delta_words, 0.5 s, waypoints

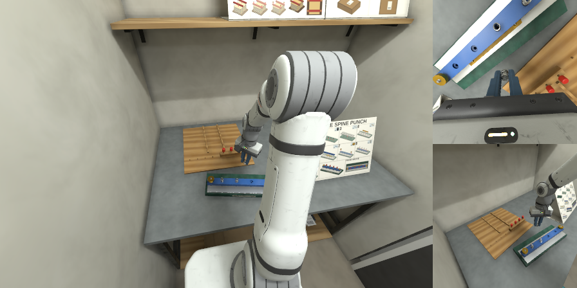R 139 567 505, -1 100 0, -82 -1 57, 14. Base. Camera 692, 0 67 74, 100 0 0

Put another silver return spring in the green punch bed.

R right 30 down 20 near 70 ccw 8 close 4 B500500500
